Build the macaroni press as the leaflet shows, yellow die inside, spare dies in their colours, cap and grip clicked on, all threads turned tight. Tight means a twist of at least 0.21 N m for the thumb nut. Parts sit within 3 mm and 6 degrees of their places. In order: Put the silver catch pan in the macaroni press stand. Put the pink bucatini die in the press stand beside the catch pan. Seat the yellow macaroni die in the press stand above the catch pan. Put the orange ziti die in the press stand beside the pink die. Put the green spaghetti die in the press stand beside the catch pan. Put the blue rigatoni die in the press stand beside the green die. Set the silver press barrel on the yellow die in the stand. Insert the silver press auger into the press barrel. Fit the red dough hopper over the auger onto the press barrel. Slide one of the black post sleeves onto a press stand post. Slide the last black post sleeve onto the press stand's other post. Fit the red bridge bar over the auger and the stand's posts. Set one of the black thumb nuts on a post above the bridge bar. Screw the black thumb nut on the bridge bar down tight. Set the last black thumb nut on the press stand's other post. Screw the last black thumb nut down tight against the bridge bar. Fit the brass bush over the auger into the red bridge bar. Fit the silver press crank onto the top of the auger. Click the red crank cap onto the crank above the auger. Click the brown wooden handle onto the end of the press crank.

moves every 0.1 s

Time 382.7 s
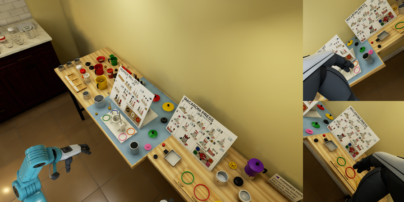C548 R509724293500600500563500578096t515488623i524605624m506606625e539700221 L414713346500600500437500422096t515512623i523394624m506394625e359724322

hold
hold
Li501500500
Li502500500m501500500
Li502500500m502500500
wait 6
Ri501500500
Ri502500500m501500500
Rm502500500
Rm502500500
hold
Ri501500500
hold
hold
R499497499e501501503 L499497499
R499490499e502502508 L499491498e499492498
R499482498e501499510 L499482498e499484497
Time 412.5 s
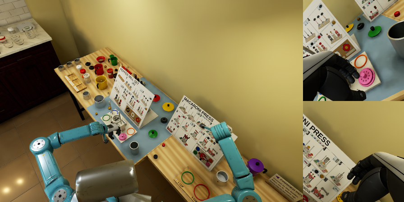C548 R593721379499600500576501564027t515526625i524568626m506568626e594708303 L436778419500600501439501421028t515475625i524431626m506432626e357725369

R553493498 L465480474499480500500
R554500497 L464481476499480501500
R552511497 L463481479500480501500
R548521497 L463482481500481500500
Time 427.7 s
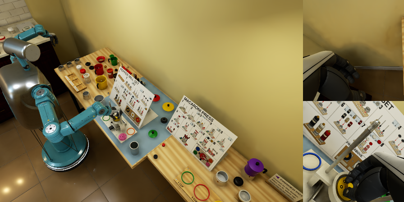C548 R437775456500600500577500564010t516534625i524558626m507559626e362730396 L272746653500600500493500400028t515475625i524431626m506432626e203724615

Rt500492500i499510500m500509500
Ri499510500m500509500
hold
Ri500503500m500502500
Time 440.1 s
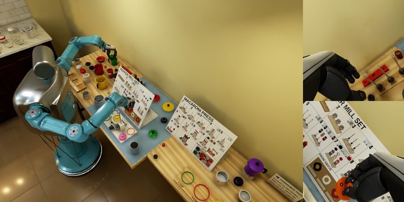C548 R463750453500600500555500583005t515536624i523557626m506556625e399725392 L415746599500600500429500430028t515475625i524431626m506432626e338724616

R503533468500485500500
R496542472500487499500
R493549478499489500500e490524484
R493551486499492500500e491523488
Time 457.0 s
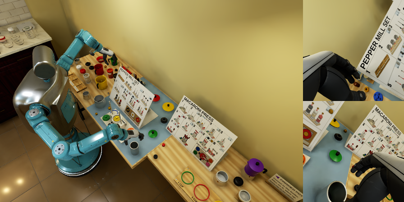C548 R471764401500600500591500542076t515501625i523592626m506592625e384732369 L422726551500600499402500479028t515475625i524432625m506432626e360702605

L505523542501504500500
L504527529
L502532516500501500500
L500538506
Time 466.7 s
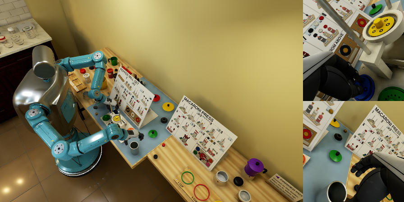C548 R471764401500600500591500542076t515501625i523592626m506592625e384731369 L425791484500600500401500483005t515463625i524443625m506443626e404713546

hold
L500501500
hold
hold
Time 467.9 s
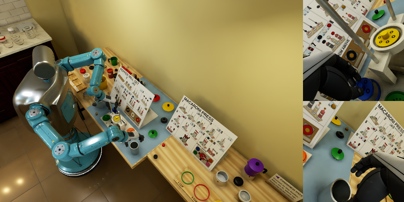C548 R472769402500600500591500542076t515501625i523592626m506592625e383734369 L426780484500600500401500483014t515467625i524439625m506439626e402708548

L500446500t500507500i500493500m500492499e489469507
L500444500i500497500m500496499e488470509
L500443500e487472507
L500443500m500501500e486472506
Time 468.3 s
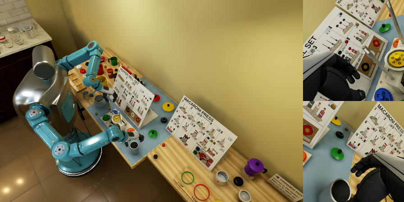C548 R471769402500600500591500542076t515501625i523592626m506592625e383734369 L425757484500600500401500483025t515473625i524434625m506433625e397696551

L500443501
L501442502
L503446508500503500500
L508451515500506500500
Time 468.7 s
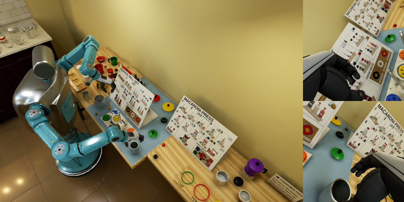C548 R472769401500600500591500542076t515501625i523592626m506592625e383734369 L426734486500600499401500486025t515473625i524434625m506434625e392686554

L513458526500510500500
L516464535500513500500e486498535
L520472543500516500500
L522480547500518500500
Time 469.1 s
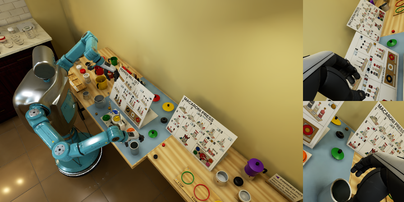C548 R472769401500600500591500542076t515501625i523592626m506592625e383734369 L434719501500600499400500506025t515473625i524434625m506434625e386686568

L524489551500519500500
L524496552501519500500
L524501552501519500500
L524505552500520499500e489522529
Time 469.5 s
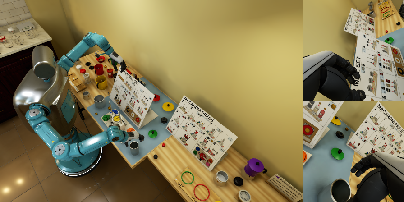C548 R472769401500600500591500542076t515501625i523592626m506592625e383734369 L444718522499600499406500533025t515473625i524434625m506434625e383696584

L524510551500520499500
L523513551500519500500
L522518549501519500500
L522522548501518500500
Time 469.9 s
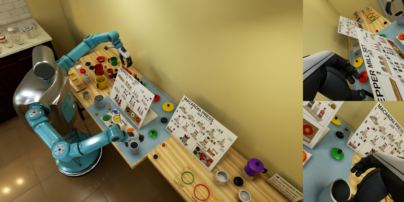C548 R472769401500600500591500542076t515501625i523592626m506592625e383734369 L454724543499600499418500557025t515473625i524434625m506434625e380705593

L521527545501517499500
L520532542500516499500
L517537536500514500500
L513540528501511500500e506515499
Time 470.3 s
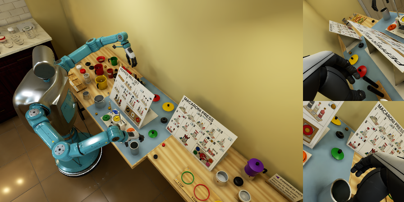C548 R472769402500600500591500542076t515501625i523592626m506592625e383734369 L461738560499600499432500573025t515473625i524434625m506434625e382714594

L508535517501507500500e501512501
L503526508
L501514502
hold
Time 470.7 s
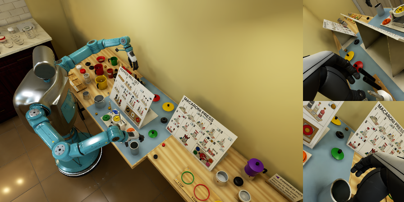C548 R472769402500600500591500542076t515501625i523592626m506592625e383734369 L463748563499600499435500576025t515473625i524434625m506434625e382718594

L500500500
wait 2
R500507500
R499514500
R499520500
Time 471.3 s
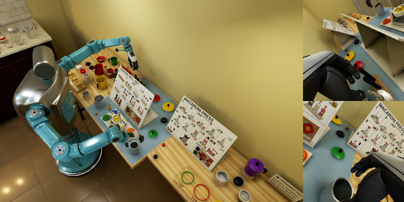C548 R471771402500600500591500542076t515501625i523592626m506592625e383735368 L463747563499600499435500576025t515473625i524434625m506434625e382718594

R500521500t500501500i500499500m500497500
R500520501t500503500i500497500m500495500
R500516501
R500510500t500503500i500497500m500495500
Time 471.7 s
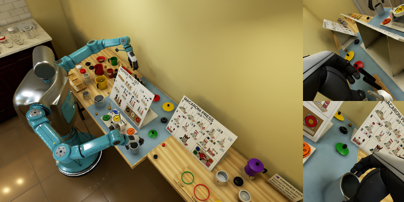C548 R471779402500600500591500542071t515503625i523589626m506588625e382739368 L463747563499600499435500576025t515473625i524434625m506434625e382718594

Rt500503500i500497500m500495500
Rt500503500m500495500
Rt500503500i500497500m500495500
Rt500503500i500497500m500495500
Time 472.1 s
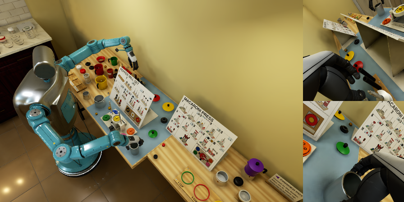C548 R471780402500600500591500542063t515506625i523586626m506583626e382739368 L463747563499600499435500576025t515473625i524434625m506434625e382718594

Rt500503500i500497500m500495500
Rt500503500i500497500m500499500
Rt500503500i500496500
Rt500503500
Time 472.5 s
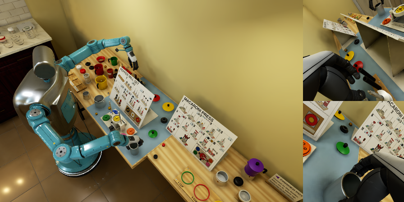C548 R471780402500600500591500542057t515509625i523582626m506580626e382739368 L463747563499600499435500576025t515473625i524434625m506434625e382718594

Rt500499500i500496500
Ri500495500
R500496500
R500487500t500503499i500499499m500498499
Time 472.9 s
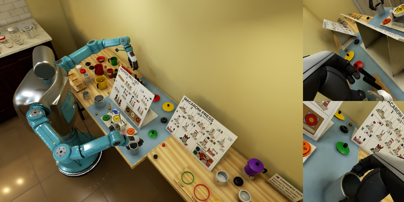C548 R471780402500600500591500542056t515508625i523578626m506580626e382739368 L463747563499600499435500576025t515473625i524434625m506434625e382718594

R500474501t500510499i500498499m500495499
R500461501t500515499i500496499m500493499 L500500500
R498453503t500514499i500493499m500493499e505477502
R496449506499499500500t501511499i500492499m500493499e505474503
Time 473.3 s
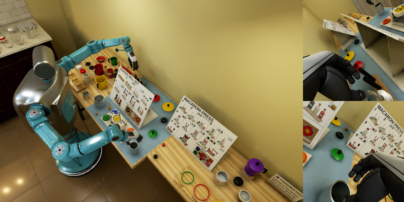C548 R471765402500600500591500542038t515521624i523574625m506574624e384733369 L463747563499600499435500576025t515473625i524434625m506434625e382718594

R493447510499498500500t500498501i500500501m500500501
R491448514500498500500t499500501i500498501m500497501
R488450518501497501500t499501501i500498501m500497501
R485453523500497501500t500504500i500495500m500496500
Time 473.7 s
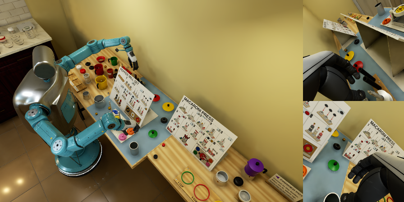C548 R468744408500600500589500545032t515523624i523570625m506570625e386723371 L463747563499600499435500576025t515473625i524434625m506434625e382718594

R483456527500496500500t500505500i500495500m500495500
R480460531500496500500t500505500i500495500m500495500
R478465534500495500500i500495500m500495500e504481509
R475470538500495500500t500504500i500495500m500495500e502482508
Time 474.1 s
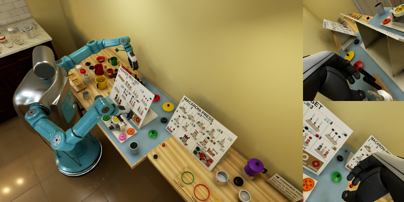C548 R459727420500600500586500550020t515529624i523564626m506564625e387715375 L463747563499600499435500576025t515473625i524434625m506434625e382718594

R474475541500494500500t500504500i500495500m500495500
R472480543500494500500t500504500i500495500m500495500
R472488544500494501500t500504500i500495500m500495500 L500501500500501500500
R471495545501494501500t500505500i500494500m500495500
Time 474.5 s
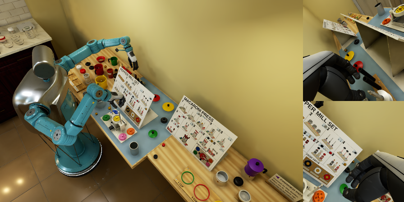C548 R448718438500600499582500557010t515533624i524558626m506558625e390710379 L463747563499600499436500576025t515473625i524434625m506434625e382717594

R473503542501494500500t500505500i500494500m500495500
R476510537500494500500t500505500i500494500m500495500
R482518528t500505500m500496500e504503505
R489525518500497501500t500505500m500497500
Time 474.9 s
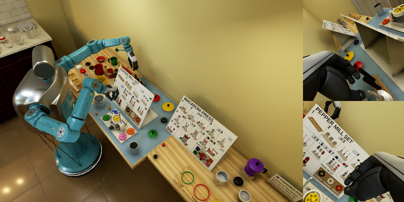C548 R438722454500600499577500563000t516539625i524552626m506552625e392711383 L463748563499600499436500577025t515473625i524434625m506434625e382718594

R494532509t500502499i500497499
R498539503t500507497i499496498m500496498
R500546500t501511496i498494498m500494497
R500549500t501510497
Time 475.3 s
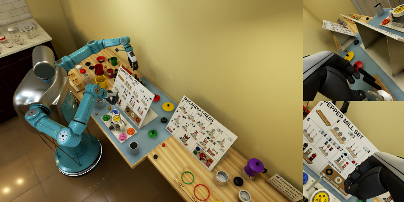C548 R437738456500600499576501565000t515542624i524550625m507550625e392719380 L463747563499600499436500577025t515473625i524434625m506434625e382718594

R500543499t500503499i500498499m500499499
R500533500i500498499
R500520500
Rt500503499
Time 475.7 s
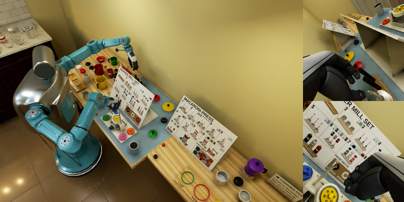C548 R437752456500600499576501564000t515542624i524550625m507550625e391727377 L463747563499600499436500577025t515473625i524434625m506434625e382718594

hold
R500500500
hold
R501500499i499499500m500499500
R505499493t500493501i501509502m500509502
R510499485t500474503i503526503m501525503
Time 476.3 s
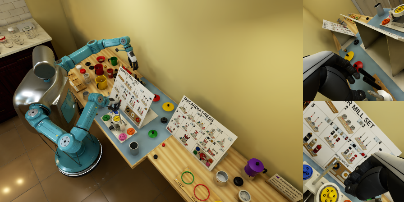C548 R438752455500600499576501565000t515541624i524552626m507552625e390727377 L463747563499600499436500577025t515473625i524434625m506434625e382718594

R517500474t500462501i503539500m500539501e491499488
R522500465t500467499i500528499m499531499
R526501459i497519497m499519498
R528502456
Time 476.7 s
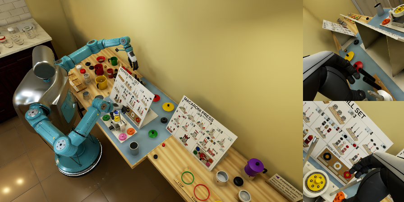C548 R446752442500600500576501565070t515504625i525588626m506589626e386727372 L463747563499600499436500577025t515473625i524434625m506434625e382718594

R529503456m500503499
R529504456
R528507457
R528510457
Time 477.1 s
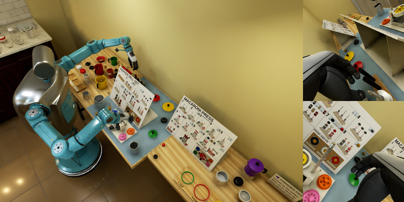C548 R458754423499600500576501565076t515501624i523592625m507592625e384729369 L463747563499600499436500577025t515473625i524434625m506434625e382718594

R528513457
R526516459
R522521466
R518524474e502504504
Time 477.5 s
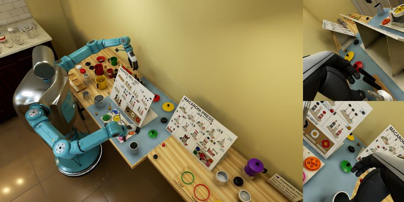C548 R468761406499600500576501565076t515501624i523592625m507592625e386731371 L463747563499600499436500577025t515473625i524434625m506434625e382718594

R511524483
R505520491
R502512498
hold
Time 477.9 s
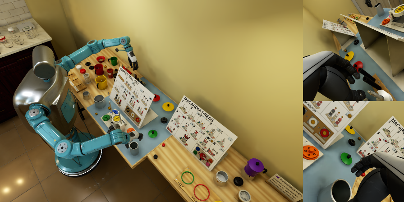C548 R471769401500600500576501565076t515501624i523592625m507592625e386733372 L463747563499600499436500577025t515473625i524434625m506434625e382718594

hold
hold
hold
R499506499
R498513498501500499500
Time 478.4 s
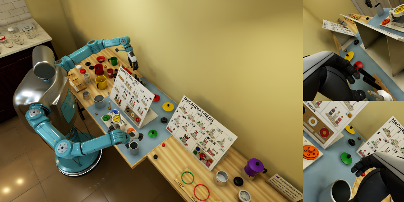C548 R471770402500600499576501565076t515501624i523592625m507592625e386734372 L463747563499600499436500577025t515473625i524434625m506434625e382718594

R498519498
R499520499t500504500i500497500m500497500
R500519500t500506500i500495500m500495500
R500516500t500506500m500495500
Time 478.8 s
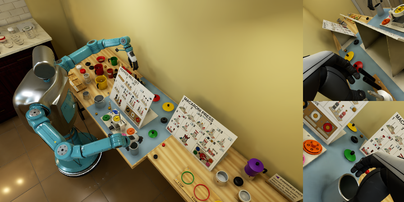C548 R471778401501600500576499565071t515504624i523590625m506590625e384738371 L463747563499600499436500577025t515473625i524434625m506434625e382718594

R500509500t500506500i500495500m500495500
Rt500505500i500495500m500495500
R500500500t500505500i500495500m500495500
Rt500505500i500495500m500495500
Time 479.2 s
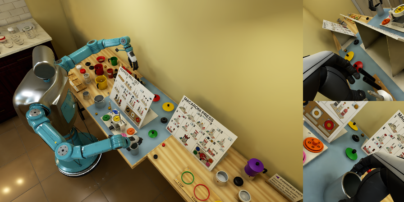C548 R471780401501600500576499565059t515510624i523584625m506584625e384739371 L463747563499600499436500577025t515473625i524434625m506434625e382718594

Rt500504500i500495500m500495500
Rt500499500i500495500m500495500
Rt500503500i500499500m500499500
Rt500511499i500497499m500497499
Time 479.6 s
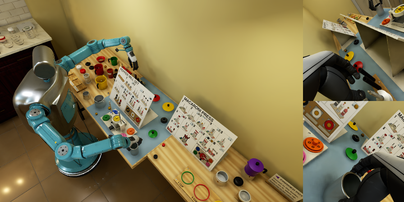C548 R471780401501600500576499565054t515511624i524580626m506580625e384739371 L463747563499600499436500577025t515473625i524434625m506434625e382718594

Rt501519498i500494499m500494499
Rt501520497i499492499m500492498
Rt501519497i499490499m500490498
R500495500
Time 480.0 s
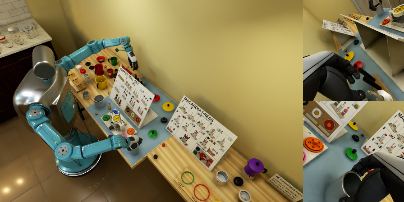C548 R471780401501600500576499565051t515514624i524581625m506580625e384739371 L463747563499600499436500577025t515473625i524434625m506434625e382718594

R500486500
R500471500i499490499
R500456501
R497448504
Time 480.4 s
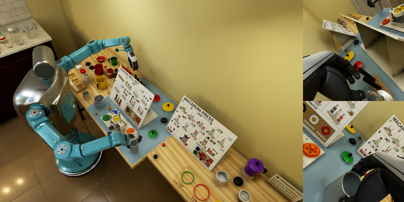C548 R471770401501600500576499565051t515514624i524580625m506580625e385735371 L463747563499600499436500577025t515473625i524434625m506434625e382718594

R494445510e502474501
R490446516
R487448521
R484452525
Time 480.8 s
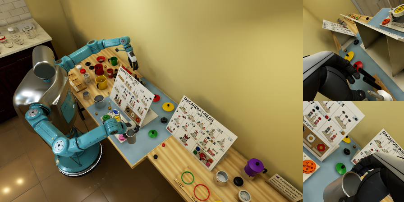C548 R467747407501600500576499564051t515514624i524580625m506580625e386725372 L463747563499600499436500577025t515473625i524434625m506434625e382718594

R482454529
R480456532
R478459534
R477463537e503479509
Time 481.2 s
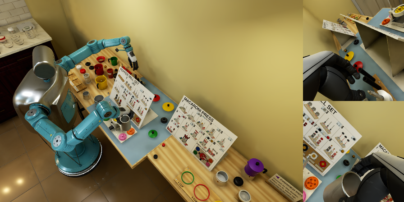C548 R459729420501600500576499564051t515514624i524580625m506580625e387717374 L463747563499600499436500577025t515473625i524434625m506434625e382718594

R475466539e503479510
R474471541e504482512
R473478544e505485513
R473488543
